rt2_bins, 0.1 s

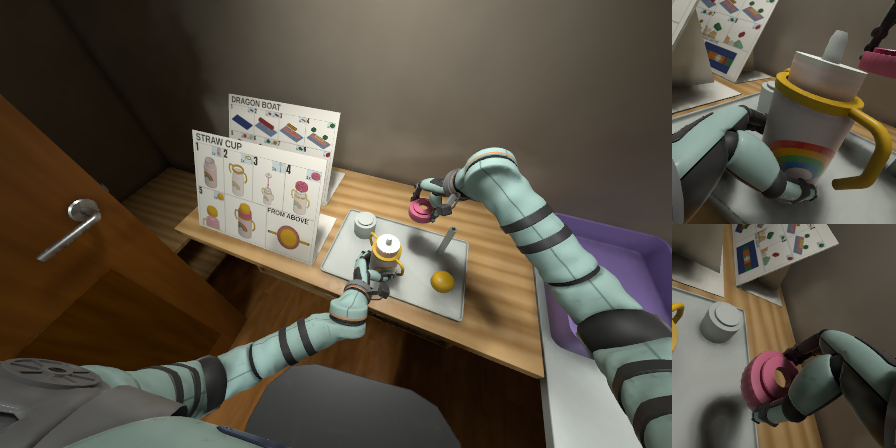R 572 -93 159, 2 -2 -100, 80 60 0, 61, tips 13 4 105, 17 79 107, 3 75 105. L 458 -16 36, 56 -67 -49, -77 -64 0, 64, tips 13 -2 105, 17 -79 106, 3 -79 105. Base. Head 14 44. Camera 138 19 600, 60 17 -78, 23 -97 -3

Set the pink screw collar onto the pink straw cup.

0 122 132 132 127 127 151 108 128 128 128 128 128 128 128 128 128 128 128 128 128 128 128 99 128 128 128 128 128 128 128 128 128 128 128 128 128 128
